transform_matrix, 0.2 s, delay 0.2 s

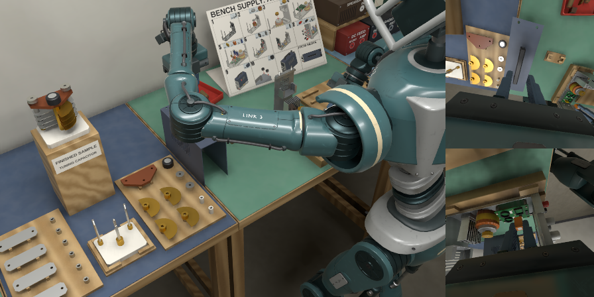R 318 -33 95, 1 61 -79, -100 0 -1, 14. L 502 330 241, 0 0 -100, 0 -100 0, 30. Base. Camera -458 839 1001, 63 -40 -67, -57 -82 -4
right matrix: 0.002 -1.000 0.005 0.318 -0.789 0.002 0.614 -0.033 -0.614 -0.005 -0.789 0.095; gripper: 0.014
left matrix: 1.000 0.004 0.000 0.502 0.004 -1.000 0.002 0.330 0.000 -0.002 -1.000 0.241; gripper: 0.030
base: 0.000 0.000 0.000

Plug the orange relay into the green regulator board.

right matrix: 0.001 -1.000 0.006 0.317 -0.788 0.003 0.616 -0.020 -0.616 -0.006 -0.788 0.080; gripper: 0.000
left matrix: 1.000 0.004 0.000 0.502 0.004 -1.000 0.002 0.330 0.000 -0.002 -1.000 0.242
